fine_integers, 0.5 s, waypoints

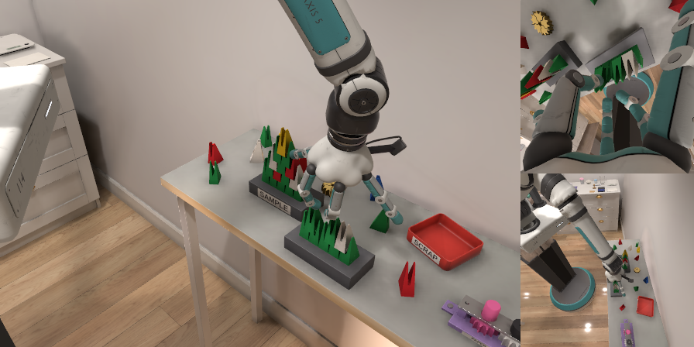R 595 92 142, -3 21 -98, -80 -59 -10, 30, tips 0 -23 147, 113 -37 129, 13 19 147, -14 19 146, -112 -37 129. Base. Camera 351 -503 652, 16 80 -58, 98 -20 -2
59472,9201,14204,-26511,13232,1786,3009,0,-2298,14677,11313,-3688,12887,1329,1874,14651,-1371,1869,14630,-11247,-3681,12948,0,0,0

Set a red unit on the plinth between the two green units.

55381,17534,17941,-29614,2994,-1186,3016,0,-2342,14699,11270,-3688,12928,1402,1904,14657,-1381,1878,14627,-11250,-3674,12968,-18,18,-1
